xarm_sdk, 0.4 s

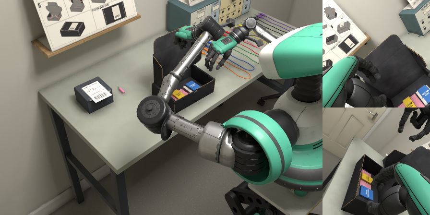R 522 -155 972, 11 33 -94, 12 93 34, 31, tips 15 24 124, 23 70 126, 6 70 125, -10 40 66, -21 39 59. L 539 -7 1113, 22 -3 -97, -97 12 -22, 33, tips 15 -21 124, 23 -69 125, 6 -69 125, -10 -40 65, -21 -39 60. Base. Camera -269 771 1862, 57 -46 -68, -63 -78 0
right.set_servo_cartesian([522.4, -155.0, 971.7, 160.1, 3.5, 171.3])
right.set_gripper_position(277)
right.move_thumb(15.1, 23.9, 124.5)
right.move_index(23.4, 70.3, 125.8)
right.move_middle(6.0, 70.0, 125.3)
right.move_ring(-9.8, 40.3, 66.2)
right.move_little(-21.1, 39.0, 59.4)
left.set_servo_cartesian([538.5, -7.4, 1112.8, -167.0, -0.2, -97.0])
left.set_gripper_position(289)
left.move_thumb(15.1, -21.4, 124.3)
left.move_index(23.4, -69.1, 125.1)
left.move_middle(5.8, -69.1, 125.3)
left.move_ring(-9.7, -40.1, 65.5)
left.move_little(-21.2, -39.4, 59.5)
base.move(0.0, 0.0, 0.0)

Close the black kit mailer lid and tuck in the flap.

right.set_servo_cartesian([528.4, -142.2, 952.7, 158.2, 4.9, 177.7])
right.set_gripper_position(282)
right.move_thumb(14.9, 23.5, 124.5)
right.move_index(23.4, 70.0, 125.6)
right.move_middle(6.0, 70.3, 125.4)
right.move_ring(-10.2, 40.3, 66.2)
right.move_little(-21.0, 38.3, 58.6)
left.set_servo_cartesian([608.5, -14.6, 1148.5, -164.8, 0.5, -93.4])
left.set_gripper_position(244)
left.move_thumb(15.1, -26.9, 123.3)
left.move_index(23.5, -66.9, 124.7)
left.move_middle(6.3, -67.9, 125.0)
left.move_ring(-10.7, -40.1, 65.8)
left.move_little(-21.1, -39.3, 58.9)
